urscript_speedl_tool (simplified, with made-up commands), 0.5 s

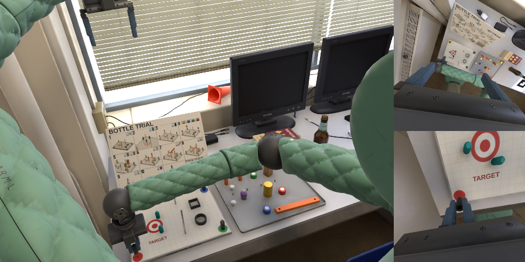R -282 782 547, 0 100 0, 94 0 33, 15. L -255 171 804, 0 100 0, 89 0 46, 110. Base. Camera 1585, -5 54 84, 100 10 0

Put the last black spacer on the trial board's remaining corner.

right: speedl(in_tool([-0.001, 0.000, 0.024, 0.00, 0.00, 0.00]), a=5)
right: rq_move(239)
left: speedl(in_tool([0.000, 0.000, 0.000, 0.00, 0.00, 0.00]), a=5)
left: rq_move(0)
set_base([0.000, 0.000, 0.000])
